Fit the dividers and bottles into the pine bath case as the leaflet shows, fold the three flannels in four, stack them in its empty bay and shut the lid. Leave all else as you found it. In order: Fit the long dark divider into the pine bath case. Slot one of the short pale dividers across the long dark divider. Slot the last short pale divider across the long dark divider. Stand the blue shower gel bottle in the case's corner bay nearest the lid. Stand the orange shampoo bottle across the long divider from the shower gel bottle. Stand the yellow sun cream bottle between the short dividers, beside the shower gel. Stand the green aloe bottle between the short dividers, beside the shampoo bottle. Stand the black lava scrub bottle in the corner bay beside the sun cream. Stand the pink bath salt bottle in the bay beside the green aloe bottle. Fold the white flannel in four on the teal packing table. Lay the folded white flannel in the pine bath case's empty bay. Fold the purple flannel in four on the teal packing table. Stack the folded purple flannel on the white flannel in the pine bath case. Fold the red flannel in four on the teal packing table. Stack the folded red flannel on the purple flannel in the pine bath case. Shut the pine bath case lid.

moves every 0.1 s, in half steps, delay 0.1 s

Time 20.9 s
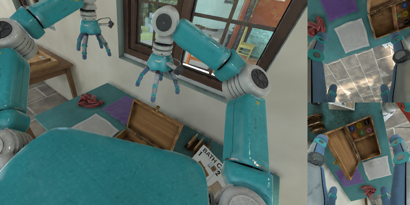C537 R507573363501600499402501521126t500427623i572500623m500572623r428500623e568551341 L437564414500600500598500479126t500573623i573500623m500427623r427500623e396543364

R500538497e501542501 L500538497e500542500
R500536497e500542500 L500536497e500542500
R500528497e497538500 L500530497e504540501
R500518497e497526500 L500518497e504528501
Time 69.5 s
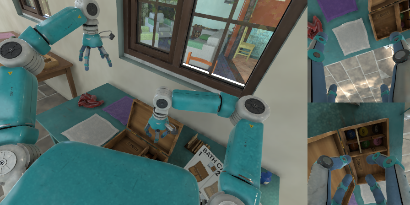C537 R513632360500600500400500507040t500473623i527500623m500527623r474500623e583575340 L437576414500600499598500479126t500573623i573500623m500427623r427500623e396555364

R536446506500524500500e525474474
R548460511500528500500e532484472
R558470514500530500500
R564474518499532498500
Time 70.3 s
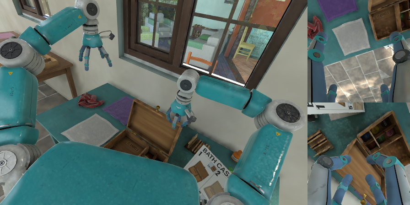C537 R536617366500600500413500548040t500473623i527500623m500527623r474500623e596569328 L437576414500600499598500479126t500573623i573500623m500427623r427500623e396555364

R564480520500532500500
R563482522500532500500
R560488526500534500500e516496480
R556494531500534500500
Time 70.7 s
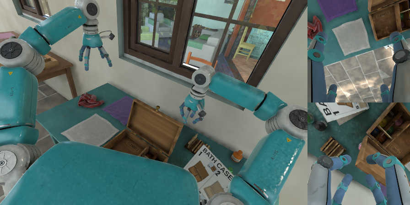C537 R550614371499600500427500568040t500473623i527500623m500527623r474500623e602569322 L437576414500600499598500479126t500573623i573500623m500427623r427500623e396555364

R551498537500532500500
R549504544499532498500
R546508547501532497500
R544508548502534499500
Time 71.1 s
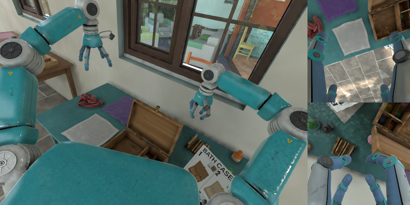C537 R561614380500600499446501584040t500473623i527500623m500527623r474500623e603570321 L437576414500600500598500479126t500573623i573500623m500427623r427500623e396555364

R544508548500534500500
R544510548500532500500
R543510549502532499500
R544510546502532499500e484506520
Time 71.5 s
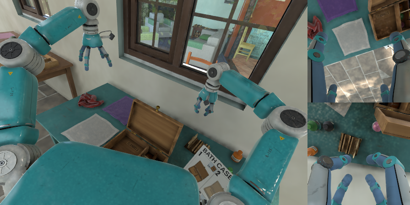C537 R570617391500600499468500595040t500473623i527500623m500527623r474500623e601572325 L437576414500600500598500479126t500573623i573500623m500427623r427500623e396555364

R541514545500530500500
R538520542500528500500
R530536532500522500500
R521550522502516499500
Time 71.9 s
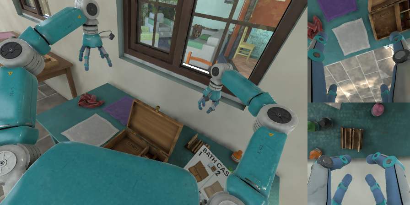C537 R579621400500600499490501599040t500473623i527500623m500527623r474500623e598575330 L437576414500600500598500479126t500573623i573500623m500427623r427500623e396555364

R510568511502510499500
R503578503
R500584500e510532503
R500586500
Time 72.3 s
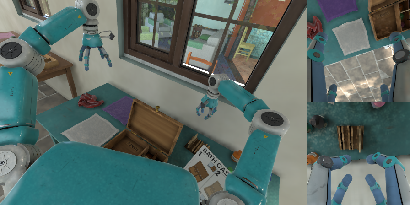C537 R581637403500600500496500600040t500473623i527500623m500527623r474500623e599582332 L437576414500600500598500479126t500573623i573500623m500427623r427500623e396555364

R497586499
R497588499
R498588501
R498588501
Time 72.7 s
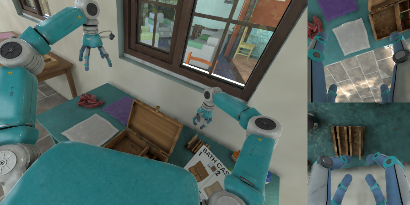C537 R581657403500600500495500600040t500473623i527500623m500527623r474500623e600590334 L437576414500600499598500479126t500573623i573500623m500427623r427500623e396555364

R496582501
R496576499e491534510
R496564499
R498548501
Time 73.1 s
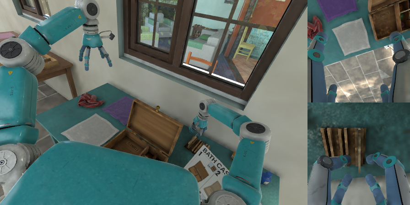C537 R580674404500600500495500600040t500473623i527500623m500527623r474500623e598600336 L437576414500600500598500479126t500573623i573500623m500427623r427500623e396555364

R500532500
R499518498
hold
hold
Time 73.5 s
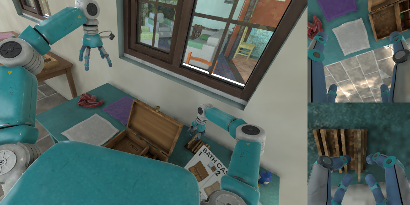C537 R580681404500600500495500600040t500473623i527500623m500527623r474500623e597604337 L437576414500600499598500479126t500573623i573500623m500427623r427500623e396555364

hold
hold
R499502498500502500500
R499506498
R499516498
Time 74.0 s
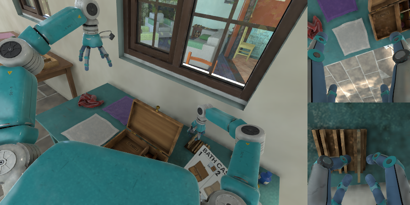C537 R580682404500600500496500600040t500473623i527500623m500527623r474500623e597605337 L437576414500600499598500479126t500573623i573500623m500427623r427500623e396555364

R500524500
R500528500
R500524500
R499518498
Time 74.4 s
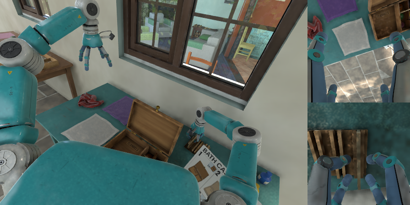C537 R580687404500600500496500600040t500473623i527500623m500527623r474500623e596608337 L437576414500600499598500479126t500573623i573500623m500427623r427500623e396555364

R499510498
R499502498
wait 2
R501498497500502500500t500505500i495500500m500496500r504500500
hold
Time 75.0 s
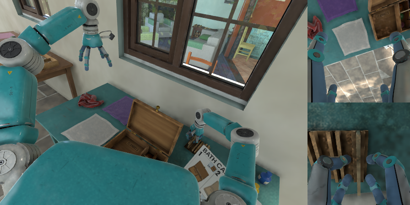C537 R580690404500600500496500600040t500473623i527500623m500527623r474500623e595610338 L437576414500600499598500479126t500573623i573500623m500427623r427500623e396555364

Rt500505500i495500500m500496500
R499496498t500505500i495500500m500496500r504500500
Rt500505500i495500500m500496500r504500500
Rt500505500i495500500m500496500r504500500
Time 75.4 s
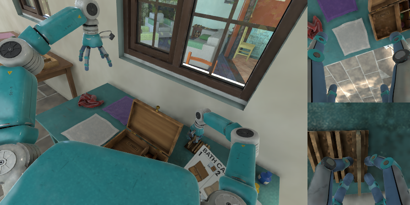C537 R580690404500600500497500600031t500479623i522500623m500523623r478500623e595610338 L437576414500600499598500479126t500573623i573500623m500427623r427500623e396555364

Rt500505500i495500500m500495500r504500500
Rt500505500i495500500m500495500r504500500
Rt500505500i495500500m500495500r504500500
Rt500505500i495500500m500495500r504500500
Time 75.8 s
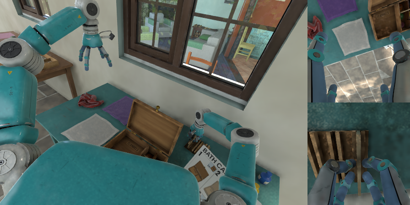C537 R580690404500600500497500600020t500485623i516500623m500518623r482500623e595610338 L437576414500600499598500479126t500573623i573500623m500427623r427500623e396555364

Rt500505500i494500500m500495500r504500500
Rt500505500i494500500m500495500r504500500
Rt500500499i500500499m500495500r505500500
Rm500500499r505500500
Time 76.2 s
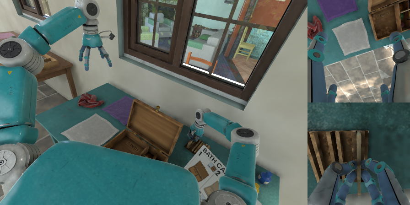C537 R580690404500600500497500600011t500489624i512500624m500513624r486500623e595610338 L437576414500600499598500479126t500573623i573500623m500427623r427500623e396555364

Rm500500499r505500500
Rt500506498i492500497m500493497r504500498
Rt500512495i483500492m500484492r512500492
Rt500516491i476500486m500477486r519500486
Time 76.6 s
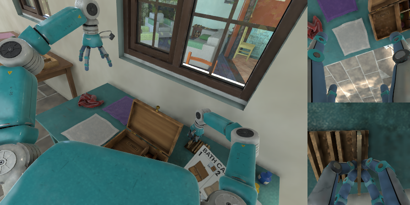C537 R580690404500600500497500600011t500489623i513500623m500513623r489500624e595610338 L437576414500600499598500479126t500573623i573500623m500427623r427500623e396555364

Rt500516490i476500485m500477485r521500485
Rr519500487
Rt500515491
Rr519500487
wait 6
R499492498
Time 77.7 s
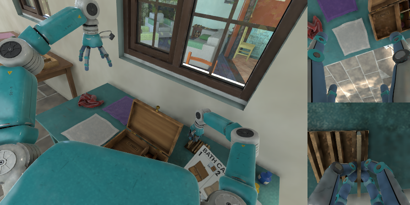C537 R580690404500600500497500600006t500491623i510500623m500510623r491500622e595610338 L437576414500600499598500479126t500573623i573500623m500427623r427500623e396555364

R499486498
R500474500
R499466498
R499462498
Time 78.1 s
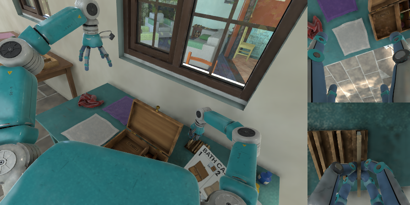C537 R580686404500600500497500600006t500491623i510500623m500510623r491500622e596609337 L437576414500600499598500479126t500573623i573500623m500427623r427500623e396555364

R499464498
R499470498
R499480498
R499490498i478500486m501478486
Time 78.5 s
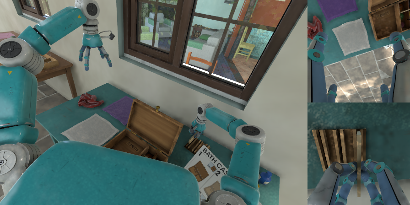C537 R580680404500600500497500600006t500491623i510500623m500510623r491500622e597605337 L437576414500600499598500479126t500573623i573500623m500427623r427500623e396555364

hold
hold
R501490497
R501482497m501478487
R501468497m501478487r520500487e503476497
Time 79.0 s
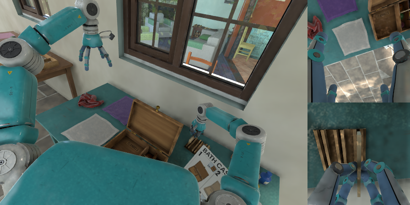C537 R580679404500600500497500600006t500491623i510500623m500510623r491500622e597604337 L437576414500600499598500479126t500573623i573500623m500427623r427500623e396555364

R502454495500498500500m501478486
R502434495m501478486
R504422494m501478486
R502412495m501478486
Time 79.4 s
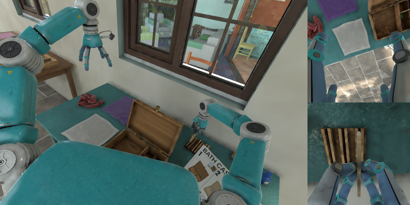C537 R581670403500600500496500600006t500491623i510500623m500510623r491500622e599598335 L437576414500600499598500479126t500573623i573500623m500427623r427500623e396555364

R502408495499500498500m501478486r520500486
R501406496m501478486
R499406496m502478486e495456493
R499408496500498500500m502478486e492452494
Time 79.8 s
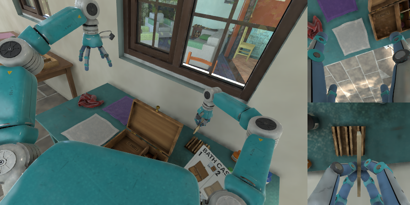C537 R581651403501600500496500600006t500491623i510500623m500510623r491500622e600589333 L437576414500600499598500479126t500573623i573500623m500427623r427500623e396555364

R499408496m502478486
R497408497m502478486
R495414493500498500500m502478486
R489424487500492500500m502478486
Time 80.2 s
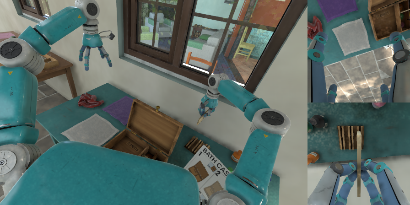C537 R581632403500600500495500600006t500491623i510500623m500510623r491500622e598580332 L437576414500600500598500479126t500573623i573500623m500427623r427500623e396555364

R481436481500488500500m502478485
R471454472500480500500m502478485
R462468465500474500500m502478485
R458478460500470500500m502478486
